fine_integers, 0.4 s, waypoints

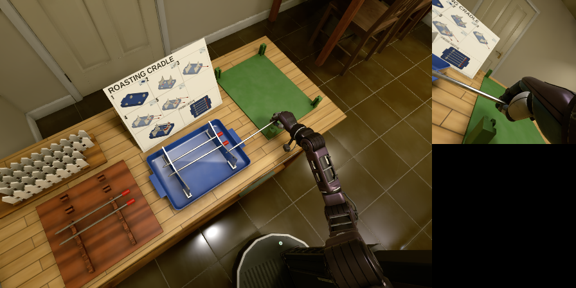R -64 -665 870, 14 -48 -87, 3 -87 49, 0, tips 13 41 101, 20 41 104, 6 41 104, -8 37 47, -18 35 42. Base. Camera 375 -308 1695, -20 -37 -91, -94 35 6
-6437,-66539,86958,26306,873,1795,0,1336,4077,10148,1965,4067,10392,620,4099,10427,-838,3657,4745,-1833,3491,4239,0,0,0

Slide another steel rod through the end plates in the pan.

-6055,-66441,86984,26306,866,1831,0,1939,6965,8150,1456,2397,9408,374,3210,9967,-849,3719,4756,-1810,3497,4236,-14,-12,1
